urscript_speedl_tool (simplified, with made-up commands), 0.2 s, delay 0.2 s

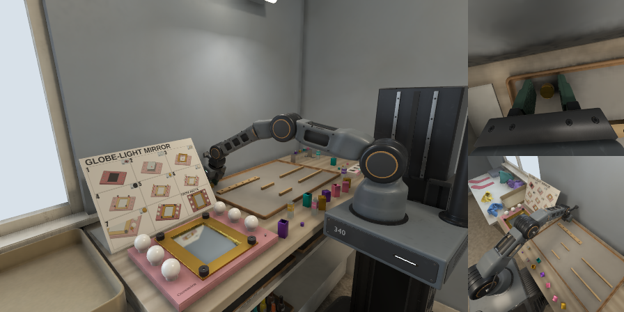R -126 422 1117, -30 90 31, 72 0 70, 40. Base. Camera 450, -1 25 97, 100 3 0

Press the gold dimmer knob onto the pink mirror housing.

speedl(in_tool([0.000, 0.000, 0.000, 0.00, 0.00, 0.00]), a=5)
rq_move(255)
set_base([0.000, 0.000, 0.00])
